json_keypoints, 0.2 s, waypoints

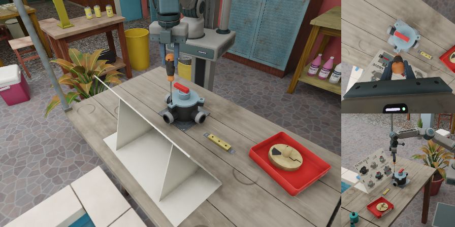R 678 254 273, 0 0 -100, -32 95 0, 30. Camera 1201 613 581, -63 -44 -65, -55 83 -3
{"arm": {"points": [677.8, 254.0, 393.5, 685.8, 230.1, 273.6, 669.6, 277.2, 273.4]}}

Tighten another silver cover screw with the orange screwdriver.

{"arm": {"points": [678.0, 253.8, 383.6, 677.4, 233.7, 263.6, 677.7, 273.8, 263.6]}}
